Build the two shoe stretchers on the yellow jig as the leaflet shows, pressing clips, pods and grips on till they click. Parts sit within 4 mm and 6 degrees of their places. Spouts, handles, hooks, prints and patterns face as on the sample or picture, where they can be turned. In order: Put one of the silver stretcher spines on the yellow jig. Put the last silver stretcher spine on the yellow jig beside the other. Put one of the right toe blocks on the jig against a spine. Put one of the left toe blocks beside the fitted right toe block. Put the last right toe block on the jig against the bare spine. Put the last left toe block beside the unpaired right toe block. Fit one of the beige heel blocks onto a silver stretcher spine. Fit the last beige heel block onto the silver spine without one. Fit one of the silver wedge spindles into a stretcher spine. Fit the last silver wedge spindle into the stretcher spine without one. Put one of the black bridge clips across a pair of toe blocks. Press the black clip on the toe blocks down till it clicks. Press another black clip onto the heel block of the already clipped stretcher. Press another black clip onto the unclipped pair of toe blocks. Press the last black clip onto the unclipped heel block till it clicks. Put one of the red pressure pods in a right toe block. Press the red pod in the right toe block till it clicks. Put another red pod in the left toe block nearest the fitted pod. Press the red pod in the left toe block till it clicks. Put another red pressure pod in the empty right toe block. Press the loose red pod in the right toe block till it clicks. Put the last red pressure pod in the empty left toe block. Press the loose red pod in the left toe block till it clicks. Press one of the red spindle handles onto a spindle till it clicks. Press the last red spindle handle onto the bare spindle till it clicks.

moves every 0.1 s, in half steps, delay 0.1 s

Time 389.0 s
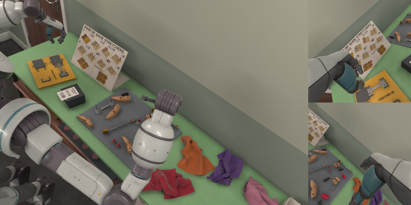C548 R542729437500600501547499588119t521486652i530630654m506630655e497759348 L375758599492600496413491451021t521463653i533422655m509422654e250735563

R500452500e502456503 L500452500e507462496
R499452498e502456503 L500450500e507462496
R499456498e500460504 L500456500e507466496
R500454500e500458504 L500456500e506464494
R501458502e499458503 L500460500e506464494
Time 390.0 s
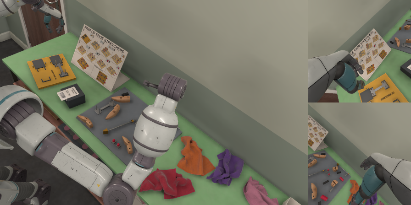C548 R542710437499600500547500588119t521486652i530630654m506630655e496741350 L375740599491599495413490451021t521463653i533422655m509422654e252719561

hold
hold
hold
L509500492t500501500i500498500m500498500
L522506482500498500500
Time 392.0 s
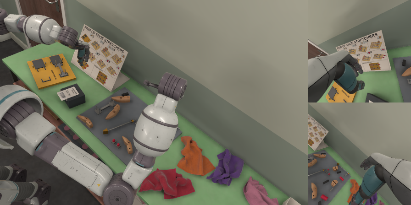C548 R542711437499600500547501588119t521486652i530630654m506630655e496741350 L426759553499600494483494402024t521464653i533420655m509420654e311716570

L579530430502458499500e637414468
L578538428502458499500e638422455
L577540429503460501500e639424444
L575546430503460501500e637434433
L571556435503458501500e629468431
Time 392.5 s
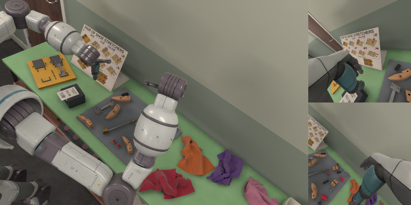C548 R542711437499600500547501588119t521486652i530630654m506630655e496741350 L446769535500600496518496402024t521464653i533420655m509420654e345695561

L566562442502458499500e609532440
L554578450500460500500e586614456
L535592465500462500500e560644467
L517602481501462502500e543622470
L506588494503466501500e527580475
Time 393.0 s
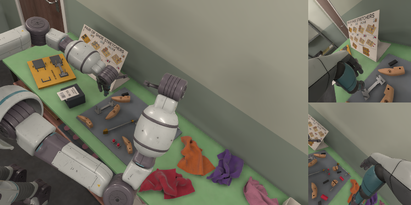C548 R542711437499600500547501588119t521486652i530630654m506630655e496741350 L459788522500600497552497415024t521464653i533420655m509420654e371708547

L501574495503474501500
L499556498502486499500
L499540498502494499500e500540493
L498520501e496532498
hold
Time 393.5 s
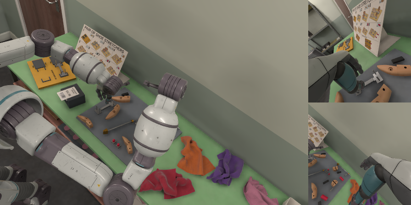C548 R542711437499600500547500588119t521486652i530630654m506630655e496741350 L459803521500600499565499424024t521464653i533420655m509420654e375723542

hold
L500500500
hold
L500510500
L500524500
L500540500e500532493
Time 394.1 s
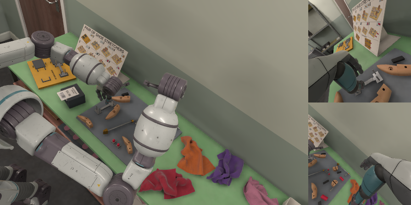C548 R542711437499600500547500588119t521486652i530630654m506630655e496741350 L459804522501600499565499424024t521464653i533420655m509420654e375726542

L503548501e495552491
L500550500500498500500e494556490
L500546500e497542490
L500534500
L500526500
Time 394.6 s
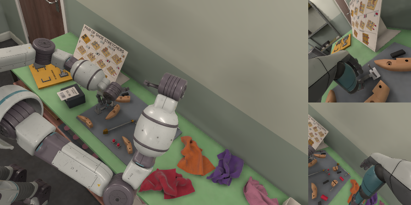C548 R542711437499600500547500588119t521486652i530630654m506630655e496741350 L460815522500600499566499425024t521464653i533420655m509420654e375736540

L500518500
L500510500
Lt501499500i500501500m500501500
L500510500t500496500i500504500m500504500
hold
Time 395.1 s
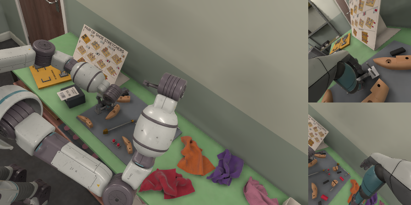C548 R542710437499600500547500588119t521486652i530630654m506630655e496741350 L459818522501600500566499425023t521464653i533420654m509420654e375738539

Lt500495500m500504500
Lt500495500i500505500m500504500
Lt500495500i500505500m500504500
Lt500495500i500506500m500504500
Lt500500499i500507499m500505500
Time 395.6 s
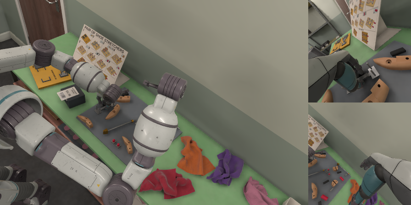C548 R542711437499600500547500588119t521486652i530630654m506630655e496741350 L459818522501600500566499425015t521460654i534423655m509426654e375738539

Li500507499m500499500
Lt500501500i500507500m500499500
L503512498i500506500
Li500507499
Lt501494499i499506498m500502499
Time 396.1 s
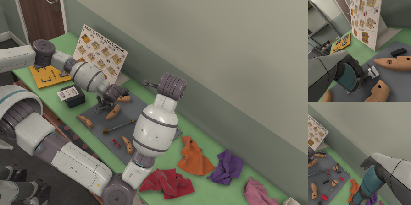C548 R542710437499600500547500588119t521486652i530630654m506630655e496741350 L459818522500600500566500425013t521461654i534428656m509427655e375738539

Lt502484495i498510496m499507497
Lt503474491i497514495m499512495
Lt503473490i496516494m499512495
Lt503473490i496517493m499512494
L502506496m499512494
L502500496
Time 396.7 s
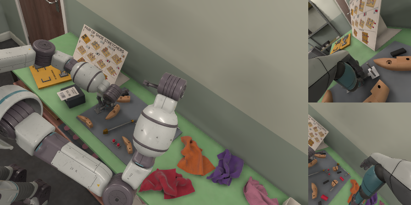C548 R542710437499600500547500588119t521486652i530630654m506630655e496741350 L459818522500600500566500425008t521457653i534430655m509429654e375738539

L501488497i497516494
L502476499497500499500
L500462500
L500458500
R500500500 L500470500
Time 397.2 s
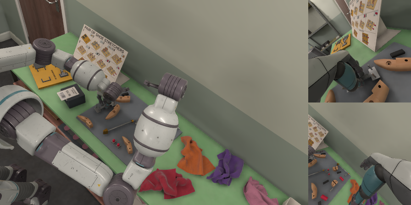C548 R542711437499600500547500588119t521486652i530630654m506630655e497741350 L460814522501600499566498425007t520458653i533432655m509430653e374735540

L500486500
hold
hold
L500500500
L498498501497500499500
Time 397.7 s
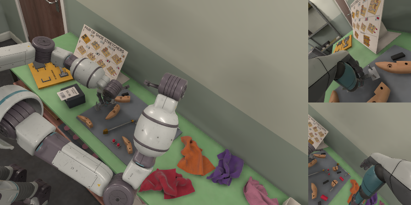C548 R542711437499600500547500588119t521486652i530630654m506630655e497741350 L460810522501600498566498425007t520458653i533432655m509430653e374733541

L498494501494496494500
L498492504491492489500
L496494505487490487500t503483493i498510496m500506498
L494494506485490486500
L496492505487492487500t500506504i501499502m501496504
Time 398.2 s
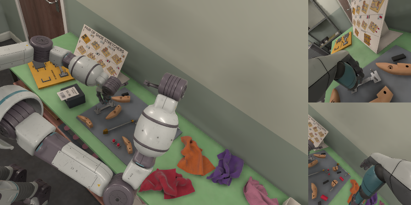C548 R542711437499600500547500588119t521486652i530630654m506630655e496741350 L459809522507600493569490428000t521447650i533437653m508436651e370734544

L497504502492494491500t500504503m500499503
L500522500t500502503i501499501m500500503
L500536500t501498500i500502499m500501500
L500532500t502486495i498507497m499506497
Lt503478492i497510496m499509495
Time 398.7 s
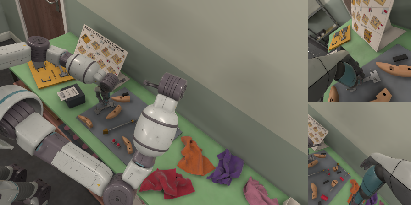C548 R542710437499600500547500588119t521486652i530630654m506630655e496741350 L459812522514598487571481432000t521451653i534436655m509435655e366738546

Lt503477491i497510496m499510495
L500498500t502486495i498507497m499506497
L500500500t501491496i499505498m499504498
Lt501499498i501497500m499497500
Lt500511500i502488501m500488501
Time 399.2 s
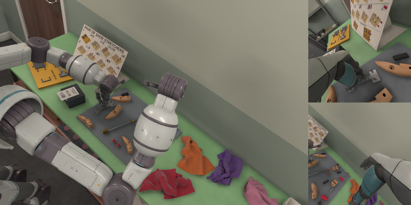C548 R542710437499600500547500588119t521486652i530630654m506630655e496741350 L459814522514598487571481432000t521447652i533437654m508436653e366739546

Lt500518501i502483502m500485501
Li500485501m500486502
Li499492500m500492501
hold
hold
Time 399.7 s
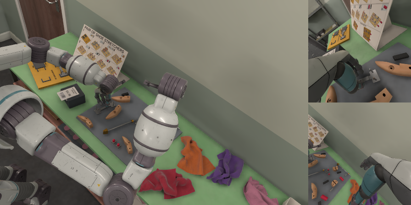C548 R542711437499600500547500588119t521486652i530630654m506630655e496741350 L459814522514598487571481432024t521464653i534420656m508420655e366739546

L499500498501502502500t501500500i500500499m501501499
L501498495508508509500
L504496491514516515500
L505494488517520518500
L503496489516516516500
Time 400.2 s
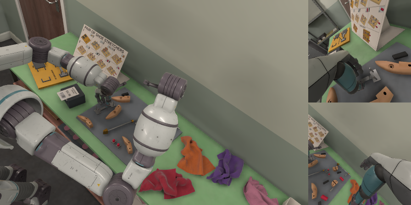C548 R542710437499600500547500588119t521486652i530630654m506630655e496741350 L459813522508599491568488427025t522465653i534419654m509420654e369737544

L501498495511510510500
L500498500
hold
hold
L502508499
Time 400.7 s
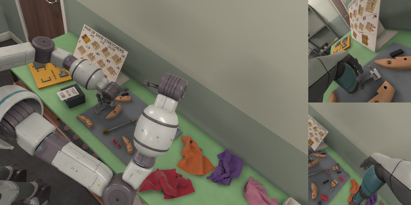C548 R542711437499600500547500588119t521486652i530630654m506630655e496741350 L459813521500600499562499422025t522465653i534419654m509420654e374734541

L502514499
L500520500e498520497
L501520502500502500500e494528497
L498520501e492532495
L500518500e494528494
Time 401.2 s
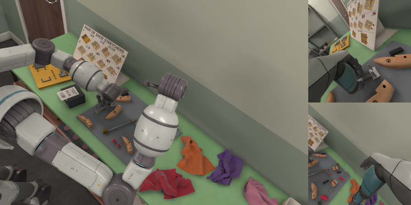C548 R542711437499600500547500588119t521486652i530630654m506630655e497741350 L459815521500600499562499422025t522465653i534419654m509420654e374737540

L500514500e495520496
L500514500
hold
L499512498m500501500
Lt500496500i500503500m500504500
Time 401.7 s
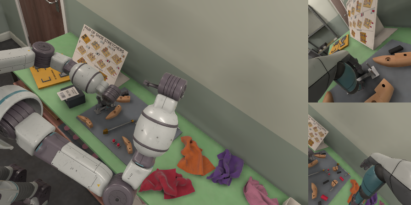C548 R542710437499600500547500588119t521486652i530630654m506630655e496741350 L459818521500600499561499421025t522465653i534420654m509420654e373741539

hold
Lm500504500
Lt500496500i500504500m500504500
Lt499496500i500505500m500504500
Lt499495500m500505500
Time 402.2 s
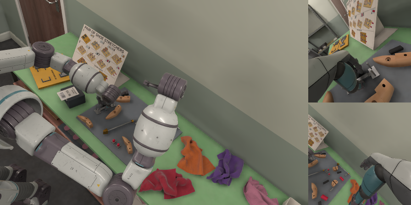C548 R542710437499600500547500588119t521486652i530630654m506630655e496741350 L459818521500600499562499421020t522463653i534420655m509425654e373741540

L502512499t499495500i499506500m500505500
Lt500499500i499506500m500505501
Li499507499m499500500
Li500508499m500499499
Li500508499
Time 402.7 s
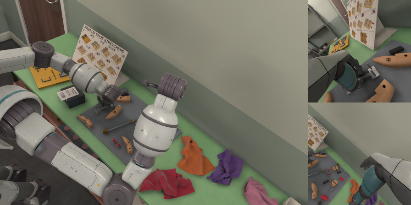C548 R542710437499600500547500588119t521486652i530630654m506630655e496741350 L459818521500600500562500421014t521462654i534424656m509430655e373741540

Li500506500
Li499506500
Lt500493498i499504498m500502499
Lt501482494i498508496m499507497
L502514496497500499500t503472490i497512494m499511495
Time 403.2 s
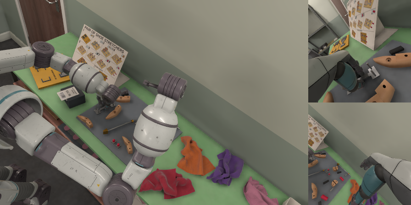C548 R542710437499600500547500588119t521486652i530630654m506630655e496741350 L459818521500600500562500421012t521461654i534430656m509429654e373741540

Lt503472490i497515494m499512494
Lt503474491
L502506496
L501500497
L502488499
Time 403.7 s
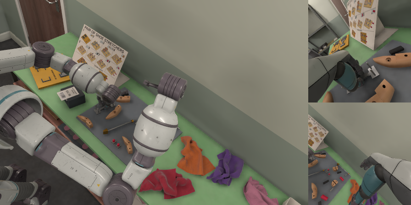C548 R542710437499600500547500588119t521486652i530630654m506630655e496741350 L459818521500600500562499421008t521457653i534430655m510430653e373741540

L502476499
L500462500
L499458498
L500470500
hold
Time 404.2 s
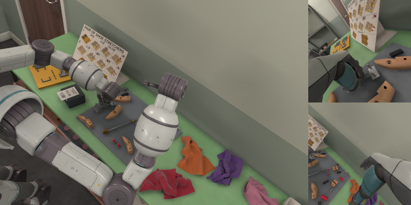C548 R542710437499600500547500588119t521486652i530630654m506630655e497741350 L459812521500600499562499421007t521458653i534431654m510430653e373738541

L500500500
hold
hold
L500508500
L500518500
